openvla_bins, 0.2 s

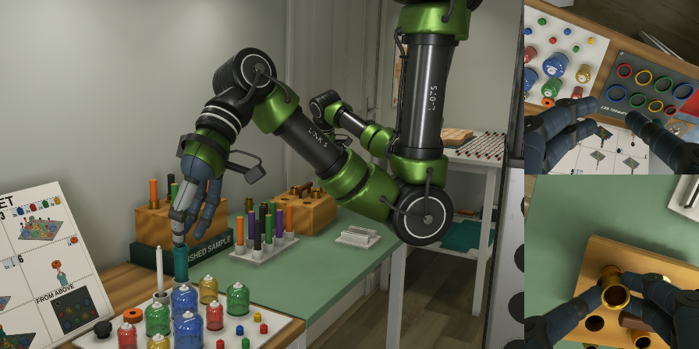R 192 9 1663, 0 99 14, -10 14 -99, 13, tips 0 -14 143, 12 16 146, -12 15 145. L -109 81 770, -28 92 27, -29 18 -94, 25, tips 0 21 145, 12 -21 146, -12 -20 146. Base. Camera 554, 0 -97 -25

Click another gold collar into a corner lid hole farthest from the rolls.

128 128 128 128 128 128 0 128 128 128 128 128 128 128 128 128 128 128 128 128 128 128 50 128 128 128 128 128 128 128 128 128 128 128 128
